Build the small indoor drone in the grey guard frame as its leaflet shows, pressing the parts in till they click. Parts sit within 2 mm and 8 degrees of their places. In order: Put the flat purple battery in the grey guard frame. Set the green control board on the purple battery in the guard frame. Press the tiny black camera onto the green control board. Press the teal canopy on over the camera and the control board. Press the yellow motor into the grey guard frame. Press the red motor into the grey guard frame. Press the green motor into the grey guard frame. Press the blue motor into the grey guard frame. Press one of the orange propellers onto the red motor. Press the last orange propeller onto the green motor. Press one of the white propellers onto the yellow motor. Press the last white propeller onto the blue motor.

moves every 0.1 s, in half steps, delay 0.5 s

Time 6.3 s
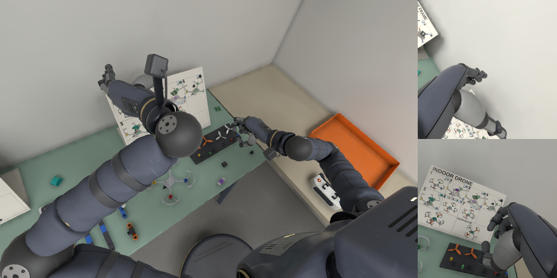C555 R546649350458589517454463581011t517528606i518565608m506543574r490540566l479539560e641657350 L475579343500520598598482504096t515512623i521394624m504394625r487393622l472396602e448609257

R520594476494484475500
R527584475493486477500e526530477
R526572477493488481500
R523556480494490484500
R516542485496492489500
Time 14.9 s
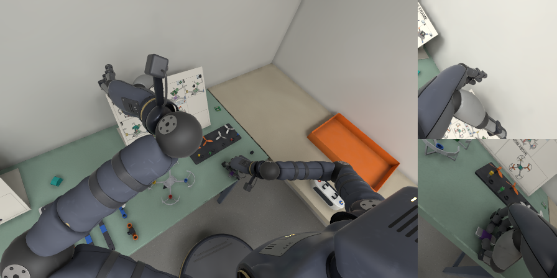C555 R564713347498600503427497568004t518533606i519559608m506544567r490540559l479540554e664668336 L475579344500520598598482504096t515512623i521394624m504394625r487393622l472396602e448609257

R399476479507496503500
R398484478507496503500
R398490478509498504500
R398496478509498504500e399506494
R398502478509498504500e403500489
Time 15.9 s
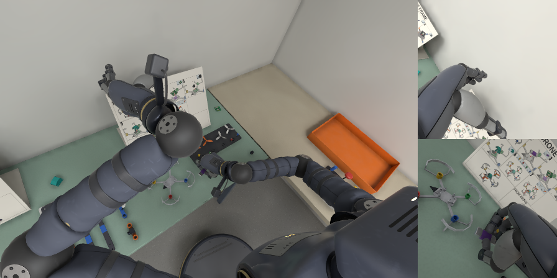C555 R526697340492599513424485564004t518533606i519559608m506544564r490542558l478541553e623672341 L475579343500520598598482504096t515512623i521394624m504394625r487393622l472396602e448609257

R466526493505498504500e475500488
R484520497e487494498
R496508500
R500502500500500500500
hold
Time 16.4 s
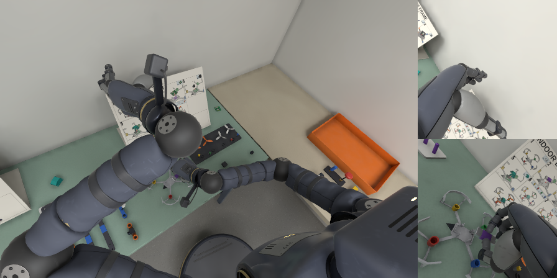C555 R500700335489597520423479561004t518533606i519559608m506544564r490542558l478541553e601671335 L475579343500520598598482504096t515512623i521394624m504394625r487393622l472396602e448609257

hold
R502512501497500501500
R501524503496502503500
R501528503
R502522501497500501500
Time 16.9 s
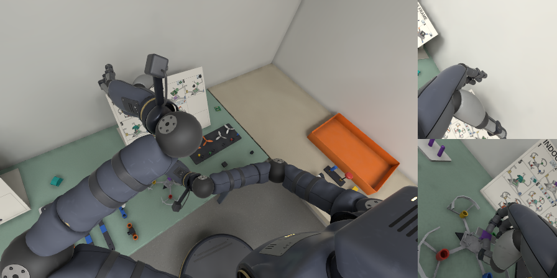C555 R495704334487597522423477560004t518533606i519559608m506544564r490542558l478541553e597671334 L475579344500520598598482504096t515512623i521394624m504394625r487393622l472396602e448609257

R502518501
R500512500
R499506497e496494505
R497500496e493486510
R499500497496500503500t501503499i501495497r499501499e499488511
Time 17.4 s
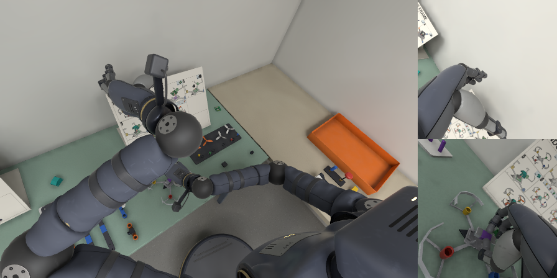C555 R495709334486597520424477561004t518533606i519559608m506544564r490542558l478541553e598673332 L475579344500520598598482504096t515512623i521394624m504394625r487393622l472396602e448609257

R499502497493500505500e506492510
R500502500490500506500
R502502501492500507500
R503502499496500505500
R504500497496500500500
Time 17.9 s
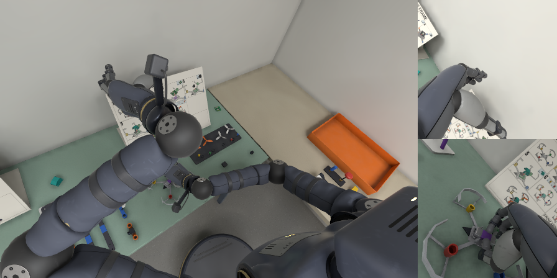C555 R495711334486597519424477561004t518533606i519559608m506544564r490542558l478541553e598672333 L475579343500520598598482504096t515512623i521394624m504394625r487393622l472396602e448609257

R503500499491500491500
R500502500486500482500
R498502499484500479500e470466512
R498504499485500480500e470458517
R500504500491500487500
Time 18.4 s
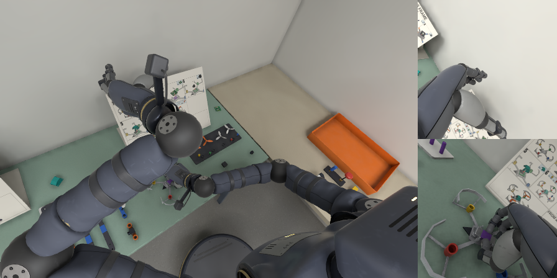C555 R495712333481597513425477562004t519532607i519559608m506544564r490542557l478541553e600672334 L475579344500520598598482504096t515512623i521394624m504394625r487393622l472396602e448609257

hold
hold
hold
R500506500t500507496i501492496m500500501r500500501e498494504
R500510500t501512494i502488494e498488508
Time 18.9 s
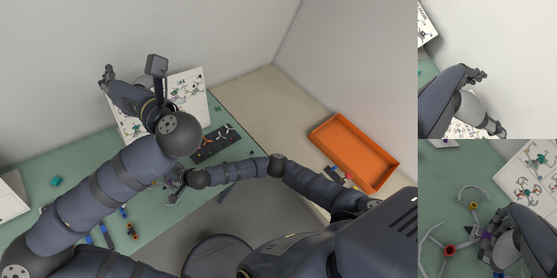C555 R495712333496600501423497564004t519532607i519559608m506544564r490542557l478541553e595666337 L475579344500520598598482504096t515512623i521394624m504394625r487393622l472396602e448609257

R502514501t501515492i502485492m500500499r500501500l500500499e499490506
R502518501r500501499e498494504
R500518500i501484491r500501498l500501499e499498502
R502516501
R504518502
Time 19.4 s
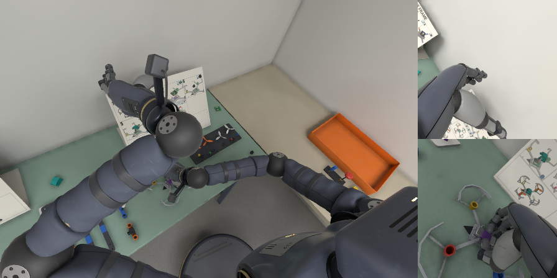C555 R495712332497600500423498564004t519533606i519559608m506544565r490542558l478541553e594663338 L475579343500520598598483504096t515512623i521394624m504394625r487393622l472396602e448609257

hold
hold
Rt504516492i503483490m500501499
Rt504517491i503482489
R505520504
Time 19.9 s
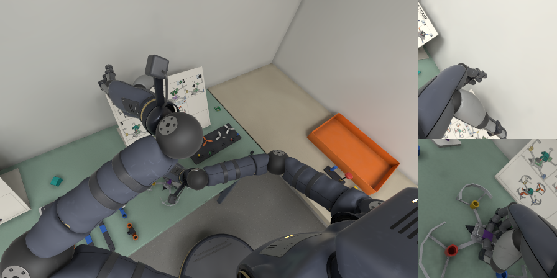C555 R495713332496600500423497564004t517533606i519560608m506544564r490543556l478542551e594662339 L475579343500520598598483504096t515512623i521394624m504394625r487393622l472396602e448609257

R505522504
R505526504
R505528504
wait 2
R505512504t502513494i502486493
R505498504t500505498i500495498
R503496504t499499500i499501500
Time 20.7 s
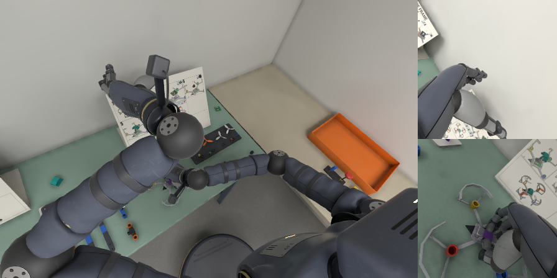C555 R495713332496600500423497564005t517533606i519560608m506545563r490543556l478542551e594662338 L475578343500520598598483504096t515512623i521394624m504394625r487393622l472396602e448609257

R502496501t499497500i497503500
Rt500496500i499504499
Rt500496501
Rt500498500i500503500m500499502r500499501l500499501
Ri499502500m500499505r500500503l500500503
R500496500m500499506r500499504l500499504
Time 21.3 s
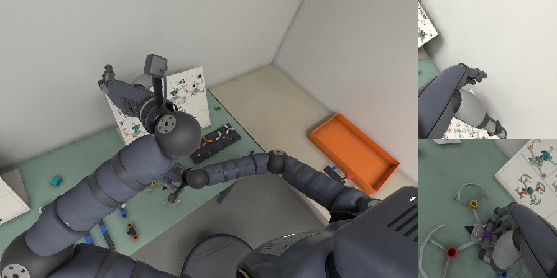C555 R495713333498600500423498564005t517533606i520560608m506545563r490543556l478542551e594662339 L474579344500520598598482504096t515512623i521394624m504394625r487393622l472396602e448609257

R500482500i499501500m500500506r500499503
R500464500m500500506r500497504l501498505
R503446499505500509500m500499505r500498504l501498503
R504432497508500520500m500499504r500499505l501499503e522486519
R505428498511500528500r500500502e528488520
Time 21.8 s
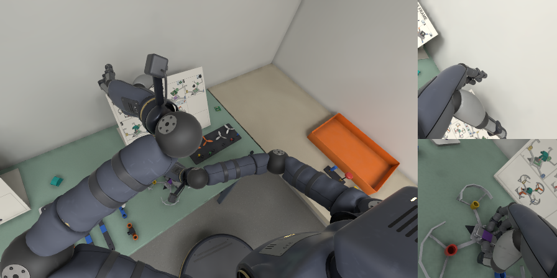C555 R495713333498600500423498564011t517529606i519565607m506545564r490543557l478541552e594662339 L475579344500520598598482504096t515512623i521394624m504394625r487393622l472396602e448609257

R505432498512500530500r500500502l501500501e530496516
R505450498512500526500e523502511
R503470499509500518500l500500501
R500486500505500509500
hold
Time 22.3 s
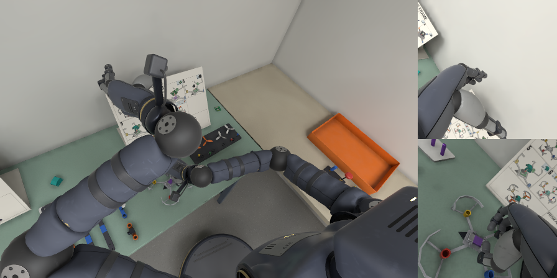C555 R495699332488599505424488564011t517529606i518565607m506543574r490540564l478539558e598658343 L475579344500520598598482504096t515512623i521394624m504394625r487393622l472396602e448609257

hold
hold
B504500500
B517500500
B531500500
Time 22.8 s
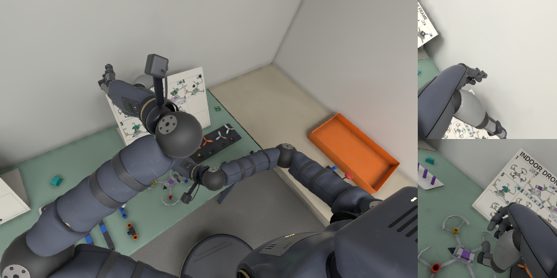C555 R496690332471595512428470562011t517529606i518566607m506543574r490540566l478539560e602659344 L475579344500520598598482504096t515512623i521394624m504394625r487393622l472396602e448609257

B537500500
B531500500
B517500500
hold
hold
hold
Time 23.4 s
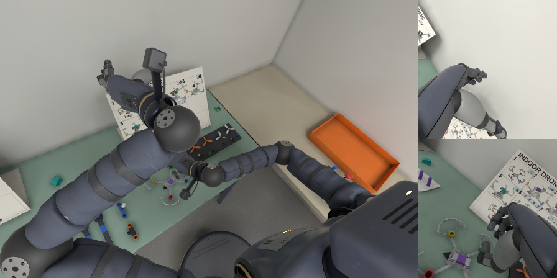C555 R493689337471595513428469562011t517529606i518566607m506543574r490540566l478539560e599659351 L473578348500520598598483504096t515512623i521394624m504394625r487393622l472396602e446609263

hold
hold
hold
hold
hold
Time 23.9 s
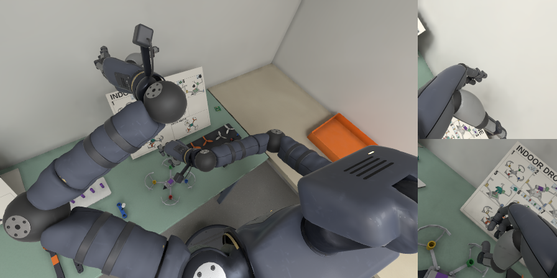C555 R490689346471595512428470562011t517529606i518566607m506543574r490540566l478539560e596659358 L469578357500520598598483504096t515512623i521394624m504394625r487393622l472396602e442609271

hold
R509500513505502503500t500497500i499503500
R519504534508506506500t500491501i499508500
R533504547509508509500i499508500
R544500556511508510500
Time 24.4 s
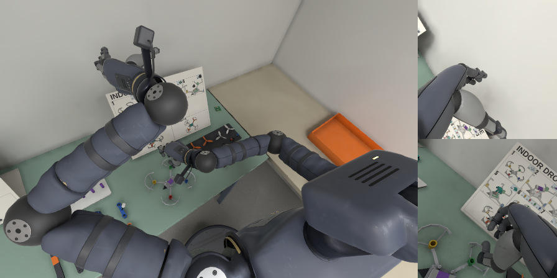C555 R489690347471595512428470562011t517529606i518566607m506543574r490540566l478539560e596659358 L468580359500521598598482504096t515512623i521394624m504394625r487393622l472396602e442609271

R555498566514510509500e565500518 L504498497
R561500576512514508500e569496518
R562500583509514509500e575496514
R566500585505512507500e575494509
R568498581505512504500e574490508
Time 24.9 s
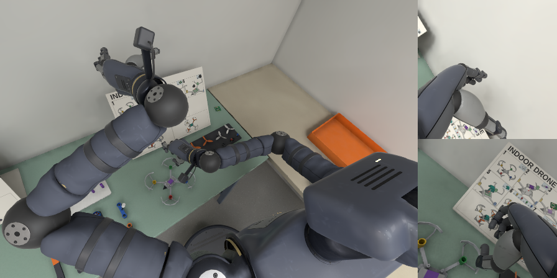C555 R493690353468593518431464563021t517522607i517572608m506543574r490540566l478539560e601660360 L468579358500520598598482504096t515512623i521394624m504394625r487393622l472396602e442609271

R569498579501512503500e570486507
R569498579497512501500e566482505
R570498580496512498500e564476506
R570498580495512496500e557472505
R569498582492512494500e551468504
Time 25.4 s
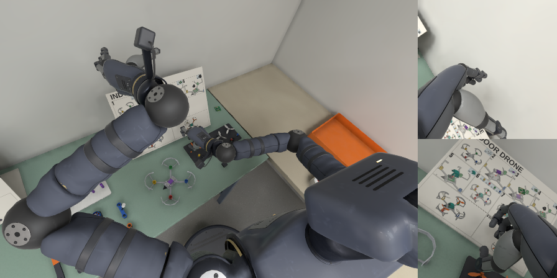C555 R509689374464588530442453566024t517520607i517574608m506543574r490540566l478539560e620660363 L469579358500520598598482504096t515512623i521394624m504394625r487393622l472396602e442609271

R563502586488512492500e538466505
R554506590485512490500e523466507
R546514595484512488500e504468511
R535520599480512486500
R524528598479512483500
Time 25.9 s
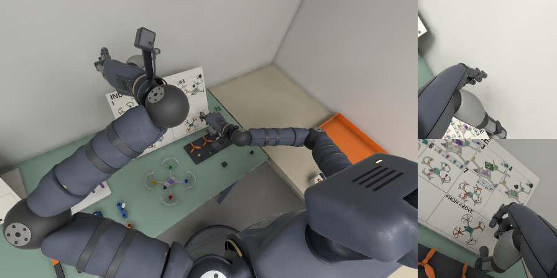C555 R529689395468589533449455573024t517520607i517574608m506543574r490540566l478539560e638654365 L469579358500520598598482504096t515512623i521394624m504394625r487393622l472396602e442609271

R517534595478512481500
R512536581480512482500
R507536565481510484500
R502534543485506486500
R500528524488504488500
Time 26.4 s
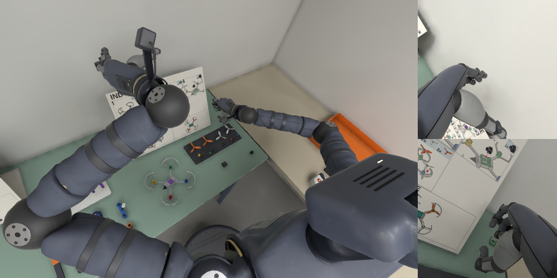C555 R543692420480595522454471584024t517520607i517574608m506543574r490540566l478539560e642645367 L469579357500520598598482504096t515512623i521394624m504394625r487393622l472396602e442609271

R501516512
R500504504499502497500
hold
hold
R506510505
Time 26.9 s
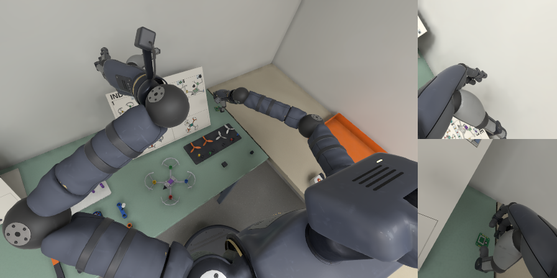C555 R546702439496600504460494591024t517520607i517574608m506543574r490540566l478539560e625642370 L469579358500520598598482504096t515512623i521394624m504394625r487393622l472396602e442609271

R514522513
R516534517
R513540515
R507536508
R504526502
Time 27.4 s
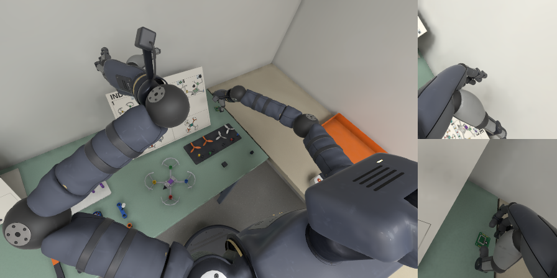C555 R547704441500600502461498592024t517520607i517574608m506543574r490540566l478539560e621643370 L469579357500520598598482504096t515512623i521394624m504394625r487393622l472396602e442609271

R501514498e498500499
hold
R500502500
hold
Rt500505500i500496500
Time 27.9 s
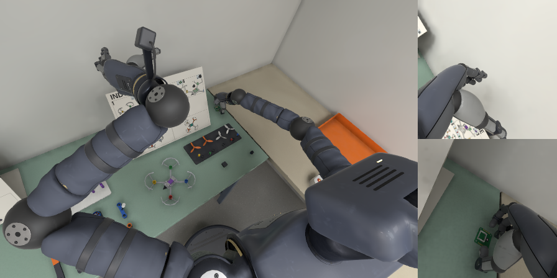C555 R550712444500600502461498592024t517520607i517574608m506543574r490540566l478539560e619646369 L469579358500520598598482504096t515512623i521394624m504394625r487393622l472396602e442609271

Ri500495500
Rt500505500
Ri501495500
Ri501495500
Rt501502500i501495500
Rt500499499i500499499
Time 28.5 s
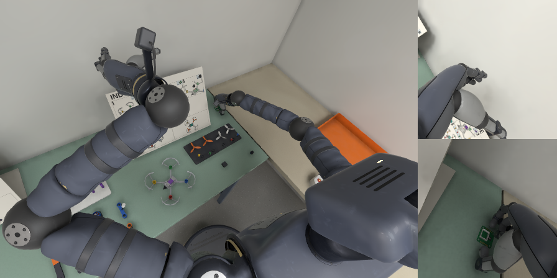C555 R550714444500600502461498592023t517520607i517573607m506543574r490540566l478539560e618646369 L469579357500520598598482504096t515512623i521394624m504394625r487393622l472396602e442609271

Rt500502498i500497498m500500497r500500497l501500497
hold
Rt500504499i500496499m500500497r500500497
Ri501495499m500500497r500500497l501500497
Rm500500497
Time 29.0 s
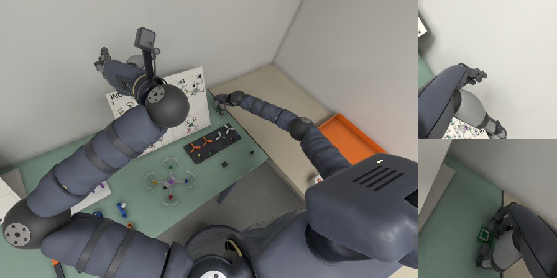C555 R550714444500600502461498592017t517524607i518567608m506543574r490540566l478539560e618646369 L469579357500520598598482504096t515512623i521394624m504394625r487393622l472396602e442609271

Rm500500497r500500497
R500500500m500500497r500501497l500501498
R500486500501500503500
R501468498503500504500m500500497
R501454485512496512500m500501498r500501499l500501499
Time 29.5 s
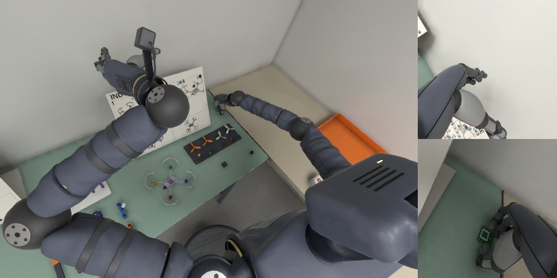C555 R550714444500600502461498592016t517524606i517568608m506543570r490540562l479539556e618647369 L469579357500520598598482504096t515512623i521394624m504394625r487393622l472396602e442609271

R501450465521494521500
R500454440526492525500
R493460421526490525500r500501499
R488466405526490525500 L500500500
R482468398525490523500
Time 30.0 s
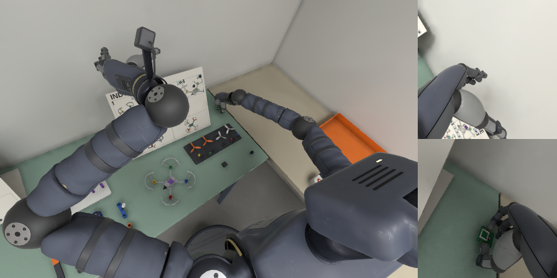C555 R550710444497600504461495592016t517525607i517568608m506543566r490541559l479540553e621645369 L469579358500520598598482504096t515512623i521394624m504394625r487393622l472396602e442609271

R477474396524488520500e545538471
R472480396521488517500e526538473
R463488396518490513500e507542477
R457494400515490510500e490544480
R449500403513490506500e474542485
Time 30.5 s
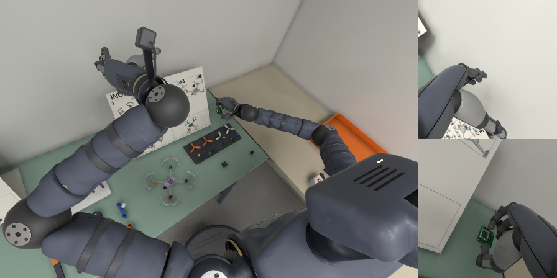C555 R547698425474593526458465584017t517525607i517568608m506544565r490542558l479541553e644650365 L469579358500520598598482504096t515512623i521394624m504394625r487393622l472396602e442609271

R443504406510490503500e459538489
R439508409506490496500e448536493
R438510411503490493500e438532495
R437508410500490491500e430524498
R438508411497490488500e424518497
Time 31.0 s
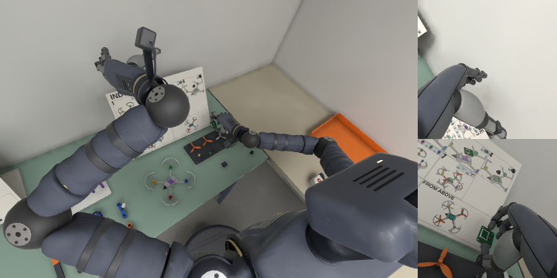C555 R538693398460583538456445571017t517525607i517568608m506544565r490542557l479541553e650661358 L469579358500520598598482504096t515512623i521394624m504394625r487393622l472396602e442609271

R441506410493490483500e418514496
R442506408490490480500e412510494
R442506408486490478500e406504493
R443508411483490476500e402500487
R443510415480490473500e403498480
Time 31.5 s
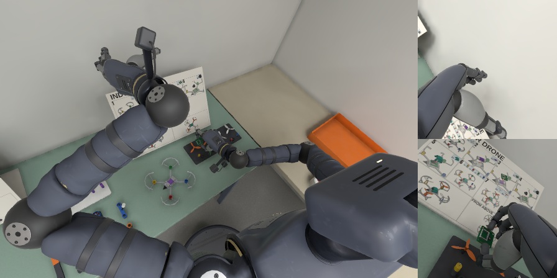C555 R521695373460583538447445565017t517525607i517568608m506544565r490542557l479541553e635670357 L469579358500520598598482504096t515512623i521394624m504394625r487393622l472396602e443609271

R445514420478490472500e407494476
R452520433478490472500e417492474
R460524445479492474500e432492476
R473526465481494480500e452484488
R486524482485496484500e471476501
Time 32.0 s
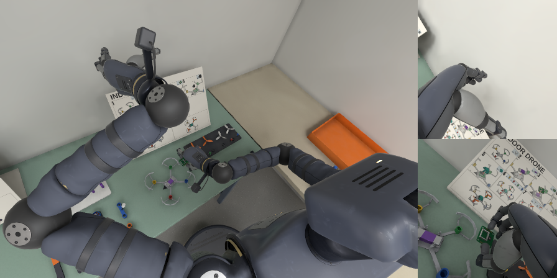C555 R506698348475594524432466565017t517525607i517568608m506544565r490542557l479541553e611672354 L469579358500520598598482504096t515512623i521394624m504394625r487393622l472396602e443609271

R495512496491498491500e486482507
R500504500
hold
hold
R500512500499500502500e503492508
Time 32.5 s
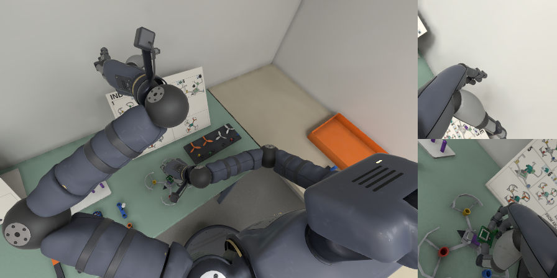C555 R495705332498600503422496563017t517525607i517568608m506544565r490542557l479541553e589668349 L469579357500520598598482504096t515512623i521394624m504394625r487393622l472396602e442609271

R499522502498500504500e507486514
R501520503e506490510
R502510501
R500506500
R500506500
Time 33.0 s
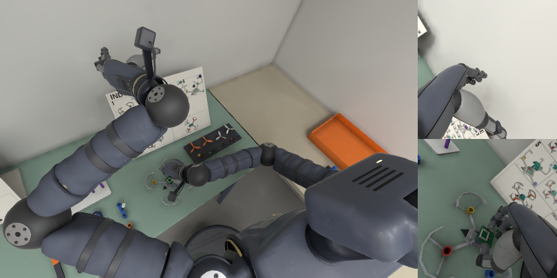C555 R495706332499600502422498563017t517525607i517568608m506544565r490542557l479541553e589667349 L469579358500520598598482504096t515512623i521394624m504394625r487393622l472396602e443609271

R500506500
R500506500
R501506498
R501504498
hold
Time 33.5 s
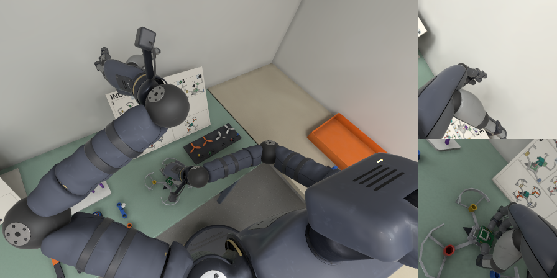C555 R495710332498600501422498563017t517525607i517568608m506544565r490542557l479541553e590666351 L469579357500520598598482504096t515512623i521394624m504394625r487393622l472396602e442609271

R500502500
hold
hold
Rt500501500i501497499
R500500500t500500501i500499500
Rt500498500i500502500
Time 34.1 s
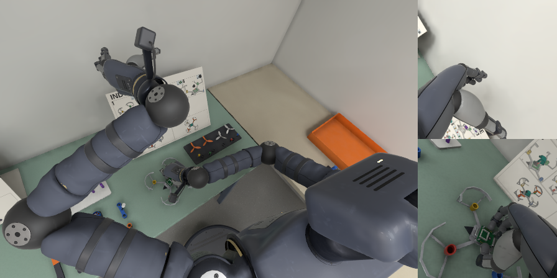C555 R495711332498600501422498563017t517525607i517568608m506544565r490542557l479541553e590666351 L469579357500520598598482504096t515512623i521394624m504394625r487393622l472396602e442609271

Rt499497500i499504500
Rt499495500i499506500
Ri499505500m500499504r500500502l500499502
Rt500498500m500500506r500497504
Rm500499507r500498506l500498505
R500496500m500500505r500500504
R502482501i500500499m500500504r500501503l500499504
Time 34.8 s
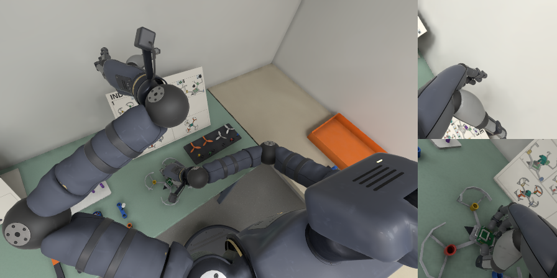C555 R495711332498600501422498563021t517522607i517571608m506544565r490542557l479541553e590666350 L469579358500520598598482504096t515512623i521394624m504394625r487393622l472396602e442609271

R502464501r500500502
R502444501r500500502e493468519
R505428503l501500501e490444531
R521418508r500500501e502442537
R537420515e521458535
